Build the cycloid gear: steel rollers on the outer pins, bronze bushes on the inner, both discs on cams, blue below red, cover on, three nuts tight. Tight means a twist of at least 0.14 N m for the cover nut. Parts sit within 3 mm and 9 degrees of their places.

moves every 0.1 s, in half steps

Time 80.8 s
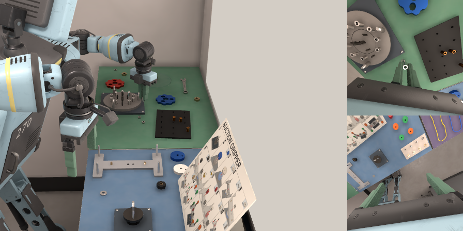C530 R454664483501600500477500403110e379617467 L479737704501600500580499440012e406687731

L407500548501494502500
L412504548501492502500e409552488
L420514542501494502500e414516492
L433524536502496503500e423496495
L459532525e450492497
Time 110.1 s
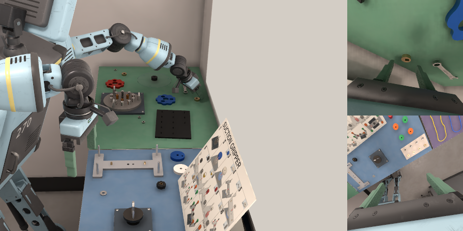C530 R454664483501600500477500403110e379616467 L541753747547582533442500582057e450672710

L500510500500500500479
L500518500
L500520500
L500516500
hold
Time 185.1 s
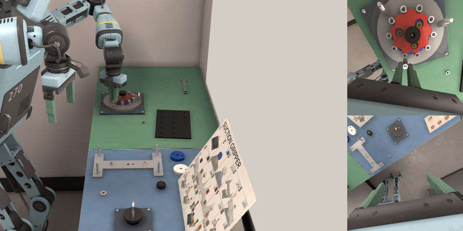C530 R429664542501600500477500403110e354616527 L445746713500600500590500457012e418654774

hold
L503500500500508500500
L501500498500548500500
L501500498498592499500e499502502
L503500500498614499500
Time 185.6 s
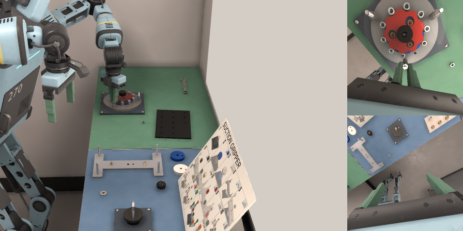C530 R429664542501600500477500403110e354616527 L445746712500600500571500429012e418654774

L503500500498618499500
L503500500500616497500
L503500500500616497500e500500500
L501500498500616500500
L501500498500614500500
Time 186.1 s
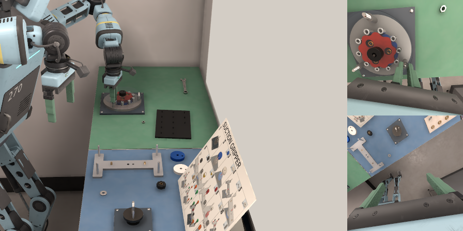C530 R429664542501600500477500403110e354616527 L445746712500600500469500405012e418653773

L501500498498614499500
L503500500498616499500
L503500500498616499500e499502502
L503500500500616497500
L501500498500614497500
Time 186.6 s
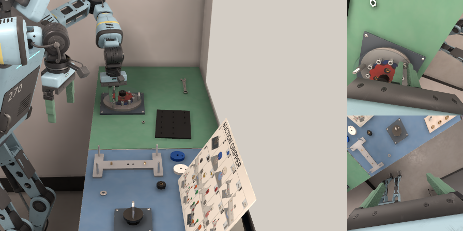C530 R429665542501600500477500403110e354616527 L445746712500600500401500484012e419652773

L501500498498614499500
L503500500500614500500
L503500500500614500500e501498498
L503500500498614499500
L503500500498614499500
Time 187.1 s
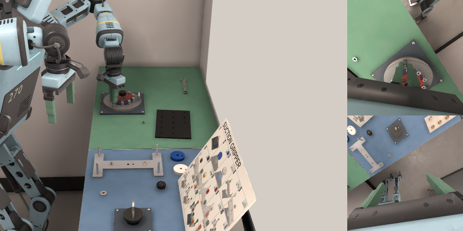C530 R429665542500600500477500403110e354617527 L445746712499600500440499580012e419651772

L503500500500616497500
L503500500500616497500
L503500500498614499500e499500502
L501500498498614499500
L501500498498616499500
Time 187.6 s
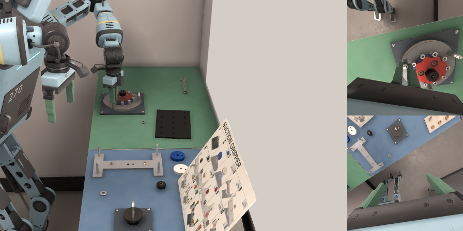C530 R429664542501600500477500403110e354617527 L445746712500600500543500590012e420649771

L501500498498606499500
L503500500500564500500
L503500500500524500500
hold
hold
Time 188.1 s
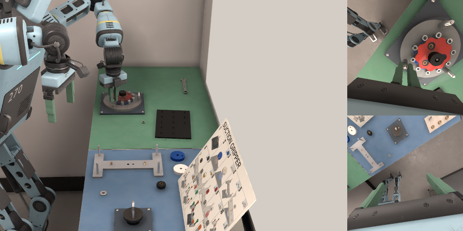C530 R429664542501600500477500403110e354617527 L445746712500600501582500557012e420648770

L501500498498498499515
L501500498498498499508
hold
hold
L499500502500492500500
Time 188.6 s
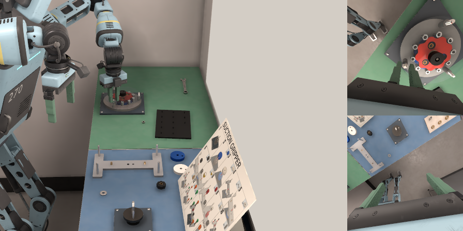C530 R429664542501600500477500403110e354617527 L446746712500600500582500557020e420648771

L499500502500452500500
L500500500502408501500e499508504
L500500500502390501500
L500502500500386500500
L500500500500386500500
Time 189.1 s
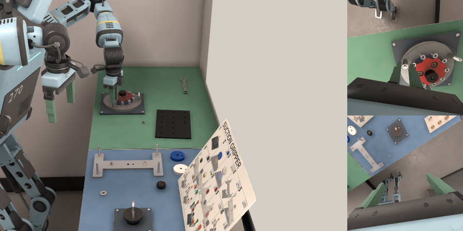C530 R429665542501600500477500403110e354617527 L446746712500600500527500596020e419650771

L500500500500384500500
L500500500500386500500
L500500500500386500500
L500500500500386500500e498506503
L500500500500384500500
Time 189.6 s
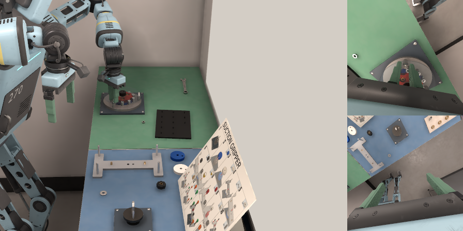C530 R429665542501600500477500403110e354617527 L446746712500600500420500560020e419651772

L500500500500386503500
L500498500499386502500
L500500500500386500500e498512506
L500500500502386501500
L500502500502384501500
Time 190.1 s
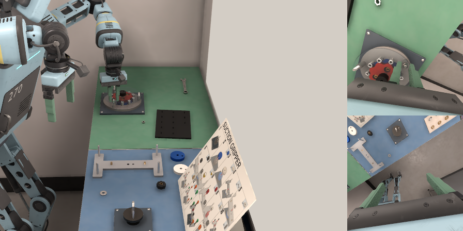C530 R429664542501600500477500403110e354616527 L446746712500600500410500457020e418652773

L500504500500386500500
L501498498500386500500
L500498500500384500500
L500500500500386500500
L500500500500386500500e497508505
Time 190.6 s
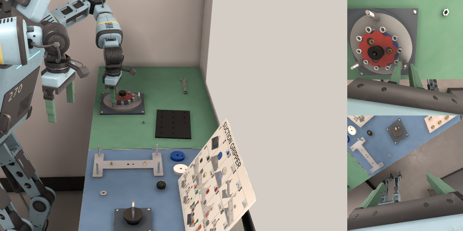C530 R429664542501600500477500403110e354616527 L446746712500600500497500400020e419653773

L500500500500386500500
L500500500500386500500
L500498500500386500500
L499502502499392502480
L500500500500432500500e498506503
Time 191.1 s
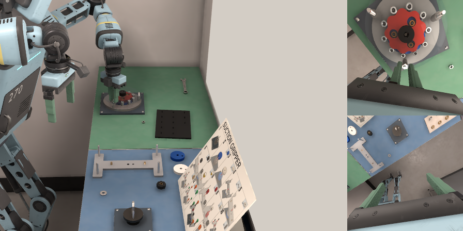C530 R429664542501600500477500403110e354617527 L445746713500600500586500449013e418654774

L501500498
L501500498500498500500
L501500498500508500500
L501500498500548500500
L501500498498590499500
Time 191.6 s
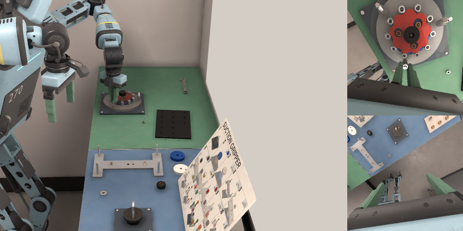C530 R429664542501600500477500403110e354617527 L445746713500600500583500445012e418654774

L501500498498608499500e499500502
L501500498500610500500
L501500498500612500500
L501500498500612500500
L500500500498612499500e498500499
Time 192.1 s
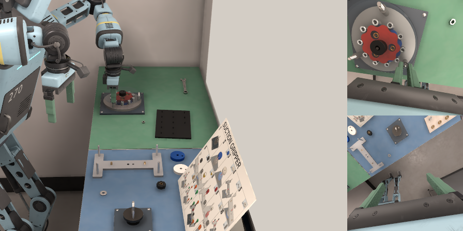C530 R429665542501600500477500403110e354617527 L446746712500600500505500400012e419653773

L500500500498610499500
L500500500500610500500
L500500500500610500500e503496495
L500500500500610500500
L500500500500610500500
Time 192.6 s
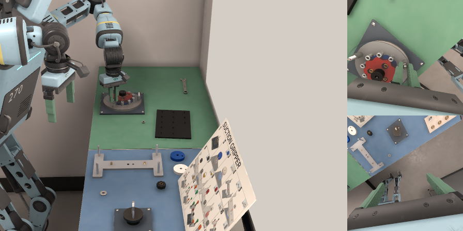C530 R429664542501600500477500403110e354617527 L445746712500600500410500456012e419652772

L502500501500610500500e501498498
L502500501498610499500
L502500501498610499500
L502500501500612497500
L502500501501610498500e502496497
